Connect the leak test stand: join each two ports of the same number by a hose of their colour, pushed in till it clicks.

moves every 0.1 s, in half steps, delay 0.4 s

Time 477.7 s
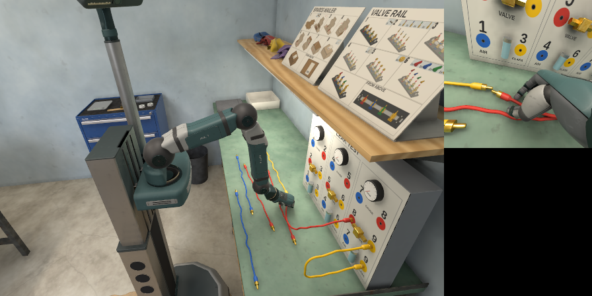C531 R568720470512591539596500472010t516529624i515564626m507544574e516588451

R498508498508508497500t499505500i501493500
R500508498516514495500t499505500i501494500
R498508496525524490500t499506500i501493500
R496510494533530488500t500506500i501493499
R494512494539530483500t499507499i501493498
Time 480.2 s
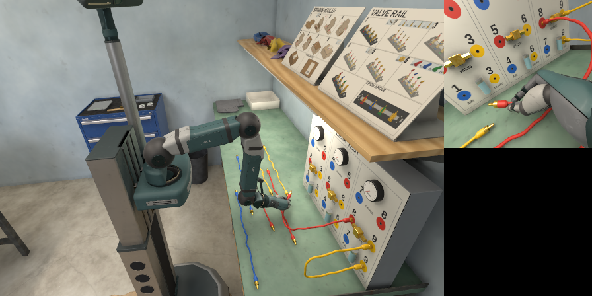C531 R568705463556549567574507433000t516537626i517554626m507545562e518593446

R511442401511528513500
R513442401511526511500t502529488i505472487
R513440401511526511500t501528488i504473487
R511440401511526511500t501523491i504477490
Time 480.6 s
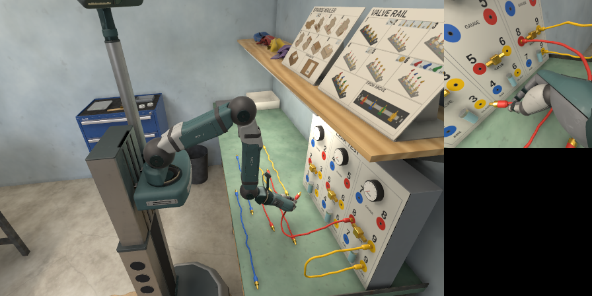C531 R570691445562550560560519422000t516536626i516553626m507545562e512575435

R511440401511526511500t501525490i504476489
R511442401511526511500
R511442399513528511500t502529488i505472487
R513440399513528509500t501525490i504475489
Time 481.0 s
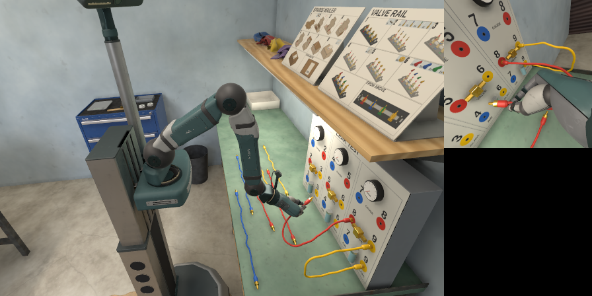C531 R573678425569551551542530414000t516536626i516554626m507545562e503561425

R517442401513526509500
R525446402511524509500t501524491i504476490
R539454407511522509500t502527489i505473488
R554462414511518507500t502526490i505474489
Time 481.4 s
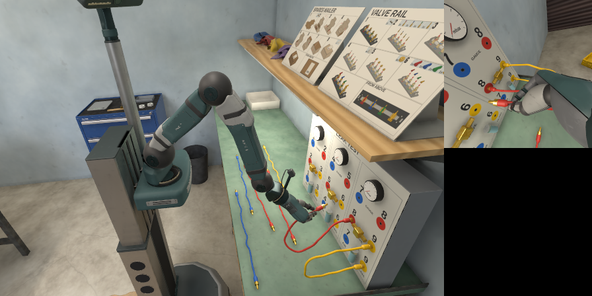C531 R576666405574553542522540411000t516537626i517554626m507545562e492551419

R561476433506512506500t502525490i505476489
R557488454t502529488i505472487
R542496473t502533485i506469484
R527500484t503536483i507465481
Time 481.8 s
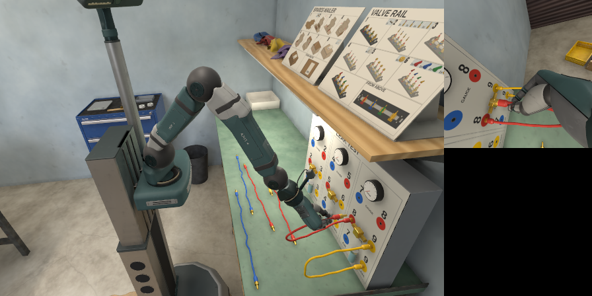C531 R581654385577554534504549413000t516536626i516554626m507545562e485547414

R511502491t502530487i505471486
R504502496t501523491i504477490
hold
hold
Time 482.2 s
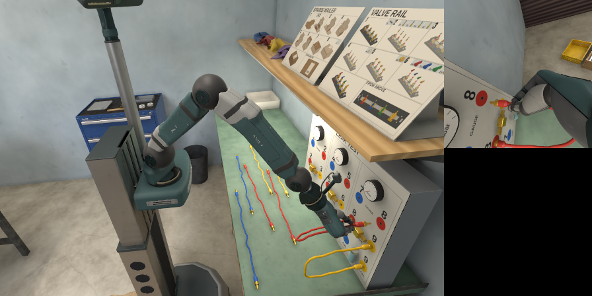C531 R593651375577555532499551414000t516537626i516554626m507545562e490551411

hold
hold
hold
hold
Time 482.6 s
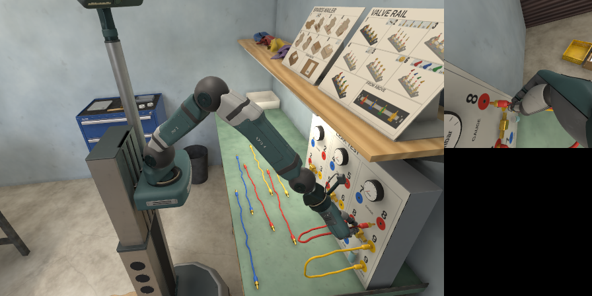C531 R594650374577555532499551414000t516537626i516554626m507545562e491552410

R506502500502502498500
R512500499502504496500
R514500499
R512502499502502498500
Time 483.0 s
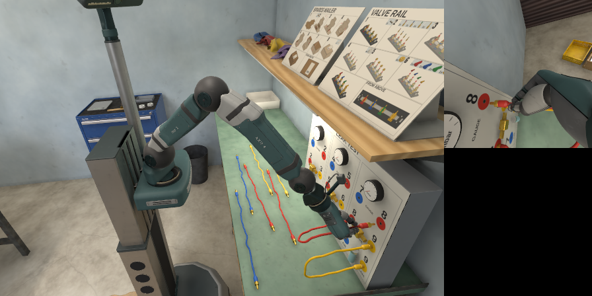C531 R594650374577555531499551414000t516537626i516554626m507545562e491552410

hold
R502502500
hold
hold
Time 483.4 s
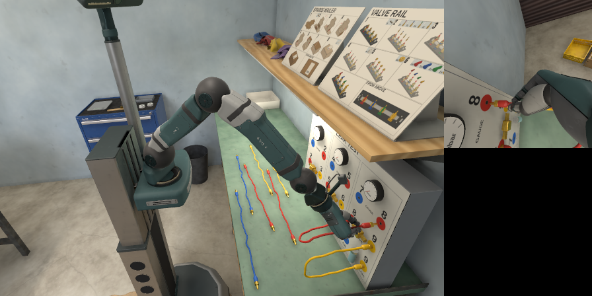C531 R596650373579553531498552415000t516537626i516554626m507545562e491553410

hold
R502502500
R506502500
R508502501
R510502501
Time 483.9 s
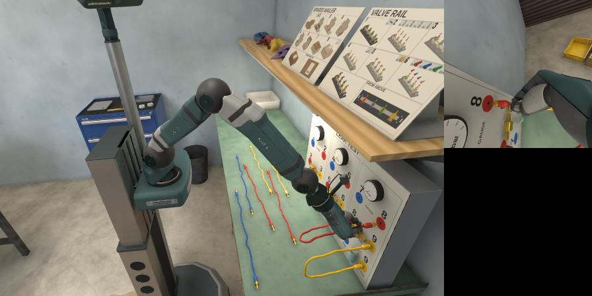C531 R597650373579553531498553415000t516537626i516554626m507545562e492554410

R510500501500498500500
R510498501
R512498503
R518498503t502525490i505475489
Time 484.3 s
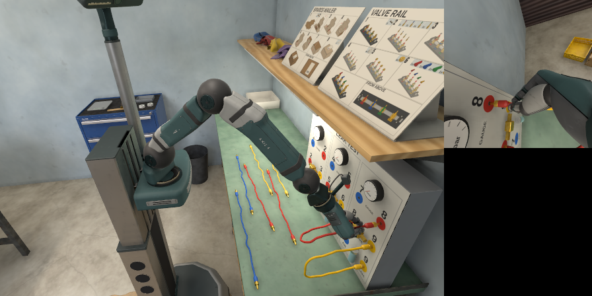C531 R598650373579553531498553415000t516537626i516554626m507545562e492554410

R522500502t502529488i505472487
R526502502500498500500t503532485i507468484
R526502502t503536483i507465481
R528500502t504539480i508462478
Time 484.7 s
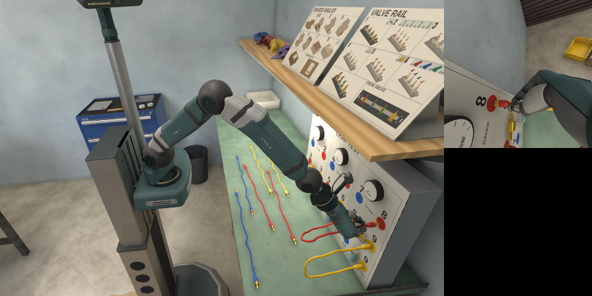C531 R600649374579553532499553415000t516537626i516554626m507545562e493555410

R532502504500498498500t505542477i509459475
R534502504
hold
R524500502
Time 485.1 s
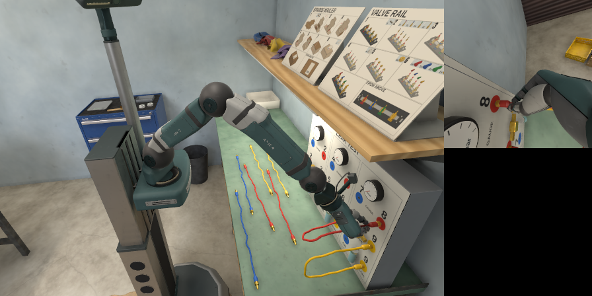C531 R602649374578553532499553415000t516537626i516554626m507545562e495556410

R526502502
hold
R524502500t505541478
R518502499t503529486i506471485m500499503
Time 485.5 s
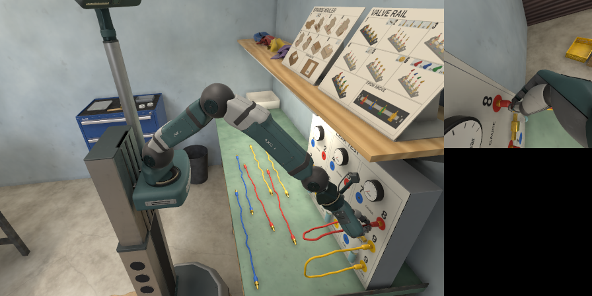C531 R604649374578553533499553415000t516537626i516554626m507545562e496558410

R510500499t500505496i501497497m500498507
R504500498500502496500t499486499i499516499m500500508
R494496494t499483499i499519499m500500509
R471490488500504500500t501481500i499520499
R442482480496502502500t500492500i499508500
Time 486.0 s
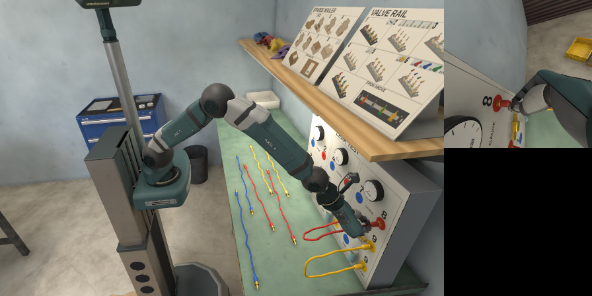C531 R603649374578553533499553415000t516537625i516554626m507545563e496557410

R410484476480486507500t500498500i500501500
R388496478461468515500t500501501
R383520490449454522500i500498500
R388542502446448526500t500501500
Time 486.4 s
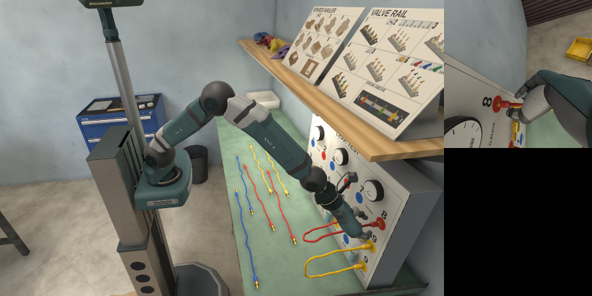C531 R602648373579553531499553415020t515522624i515572625m507544573e493555410

R399562515446444528500
R407570521446442528500
R409574523446442528500
R409574523446442528500
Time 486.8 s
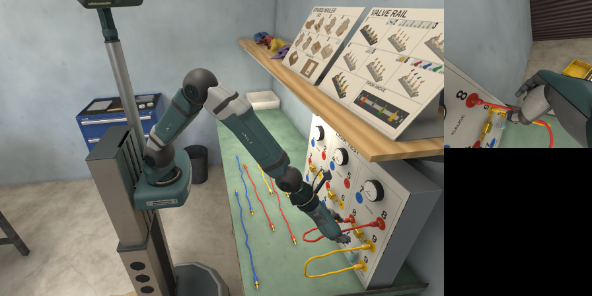C531 R580648369568567531512532406023t515520625i515573625m507544574e482546410

R410574525448444530500
R410576527448444530500
R412576526448444530500
R412576526446442530500
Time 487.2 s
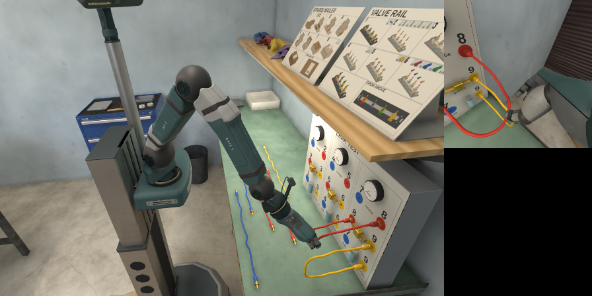C531 R561660372545586525542504409022t515521624i515573625m507544574e479544409

R412580524446442530500
R414582524448444530500
R421588524450446530500
R431590521452448528500
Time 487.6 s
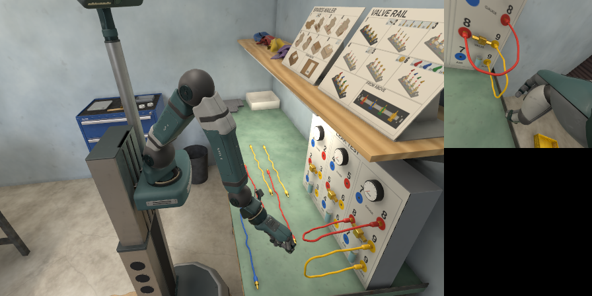C531 R539677377517598499579485440022t515521624i515573625m507544574e481547406

R449584516460456523500
R469574510471468516500
R484556505485484509500
R492538503
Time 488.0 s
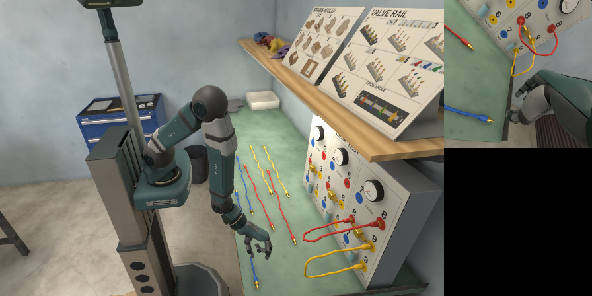C531 R523691380505595470596487476022t515521624i515573625m507544574e491558399

hold
R500506500500500500500
hold
hold
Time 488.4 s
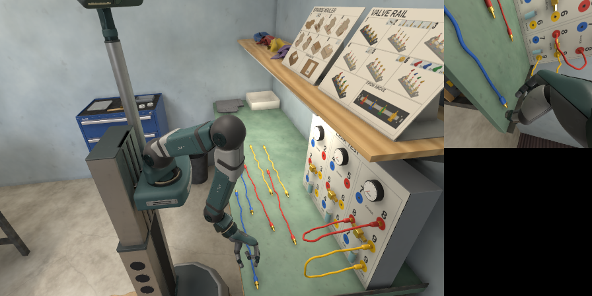C531 R514708382503585447600500506022t515521624i515573625m507544574e501576394

R508508501500498500500t500504500i500496500
R518514503
R526526502500496500500t500504500i500496500
R528536502500496500500t500504500i500496500
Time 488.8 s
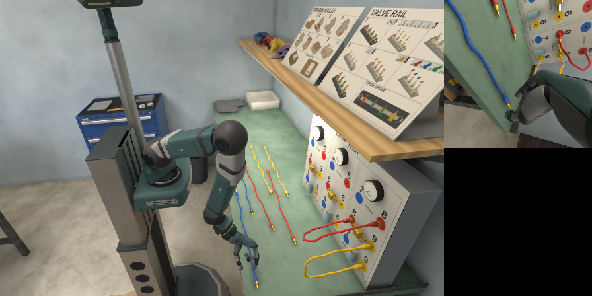C531 R513710382503585447600500507022t515521624i515573625m507544574e502578393

R520542503t500504500i500496500
R510542503500498500500t500504500i500496500
R504532502t500504500i500496500
R502522502t500504500i500496500
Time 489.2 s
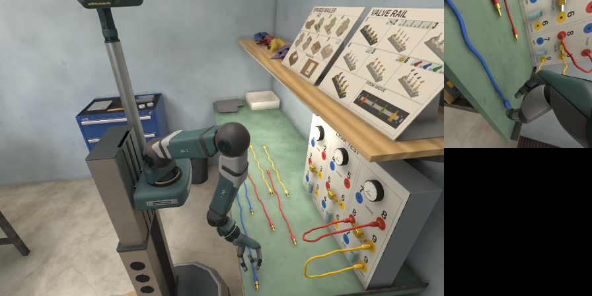C531 R517713383505585447600500509016t515525624i515569625m507544574e504580394

Rt500504500i501496500
R500506502t500504500i500495500
R500506502492492499500t501504500i501495500
R496508502480484497500t501505500i501494500
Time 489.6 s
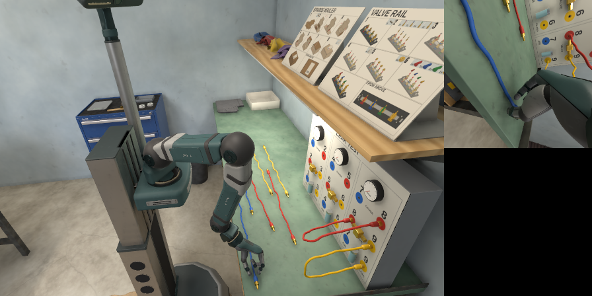C531 R519720383505585447599500510009t515530624i515564625m507544574e507588394

R494512504466476494500t500504500i501493500
R492514505455472491500t500504500i501493499
R494514504457476491500t500504500i501492499
R496512504467482492500t500505500i501492499
